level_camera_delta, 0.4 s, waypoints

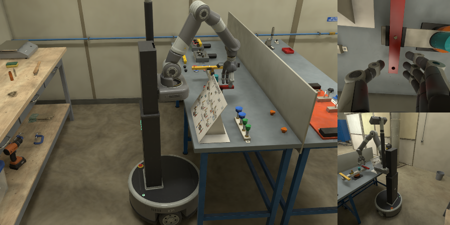R 426 925 1956, 0 100 0, -8 0 100, 50, tips 0 -37 177, 30 39 180, 0 36 180, -30 39 181. Base. Camera 1078, -1 51 86, 100 1 0

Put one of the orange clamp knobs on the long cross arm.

R500500500500500500603t500446500i500585478m500555498r500584477 B500500500
